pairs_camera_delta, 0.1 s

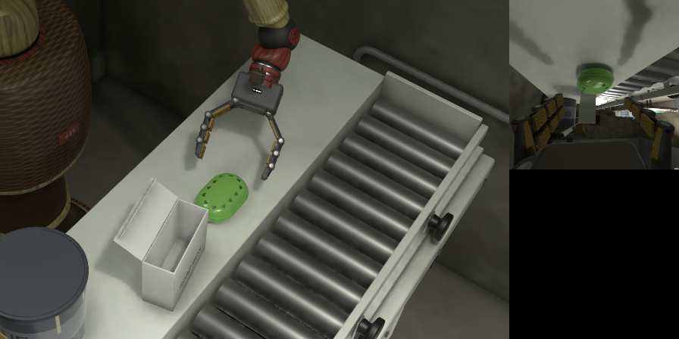R -45 -7 1632, -33 93 -12, 94 33 -6, 120. Camera 1316, 10 -64 -76

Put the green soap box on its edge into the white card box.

position x=-3 y=+13 z=+9 rotation rx=-5.7 ry=-2.1 rz=+0.3 grip=-6
